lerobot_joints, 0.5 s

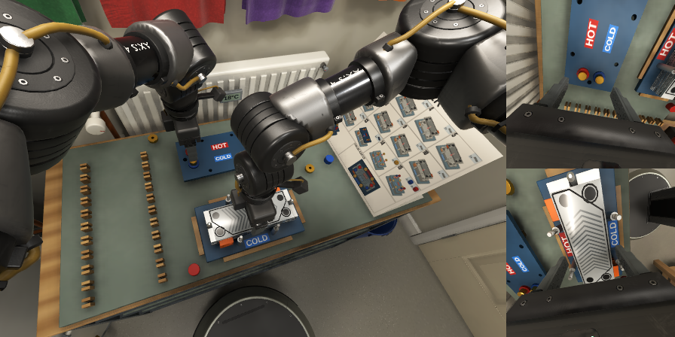R joints 88 3 -111 104 -69 -7 -79, 420 -36 105, 0 0 -100, -100 1 0, 88. L joints 91 -8 -129 50 -59 25 64, 631 57 118, 0 0 -100, -100 1 0, 78. Torso joints 817. Base. Camera 267 73 638, 42 -25 -87, -32 -94 12
{"right_j1.pos": 87.6, "right_j2.pos": 3.2, "right_j3.pos": -111.4, "right_j4.pos": 104.2, "right_j5.pos": -69.4, "right_j6.pos": -7.3, "right_j7.pos": -79.4, "right_grip.pos": 80, "left_j1.pos": 91.5, "left_j2.pos": -7.7, "left_j3.pos": -129.3, "left_j4.pos": 49.7, "left_j5.pos": -58.7, "left_j6.pos": 25.4, "left_j7.pos": 63.5, "left_grip.pos": 71, "t1.pos": 817.0, "forward.pos": 0.0, "left.pos": 0.0, "turn_left.pos": 0.0}

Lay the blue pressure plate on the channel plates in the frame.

{"right_j1.pos": 91.8, "right_j2.pos": 12.1, "right_j3.pos": -111.4, "right_j4.pos": 99.6, "right_j5.pos": -68.9, "right_j6.pos": -1.6, "right_j7.pos": -92.5, "right_grip.pos": 71, "left_j1.pos": 91.5, "left_j2.pos": -7.5, "left_j3.pos": -129.2, "left_j4.pos": 50.0, "left_j5.pos": -58.7, "left_j6.pos": 25.3, "left_j7.pos": 63.6, "left_grip.pos": 71, "t1.pos": 816.9, "forward.pos": 0.1, "left.pos": 0.0, "turn_left.pos": 0.0}
